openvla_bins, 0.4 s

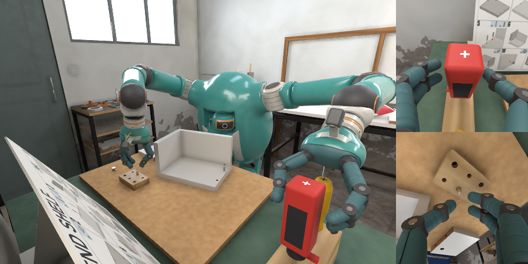R -204 101 692, -11 85 52, -99 -11 -3, 17, tips 0 -17 146, 12 17 147, -12 16 147. L 156 107 304, -61 69 -40, -69 -21 69, 60, tips 0 39 145, 12 -38 146, -12 -38 146. Base. Camera 391, -3 -95 -32

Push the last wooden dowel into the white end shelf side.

128 135 131 128 126 127 28 128 129 128 128 126 128 128 127 128 128 128 128 128 128 128 126 128 128 128 128 128 128 128 128 128 128 128 128
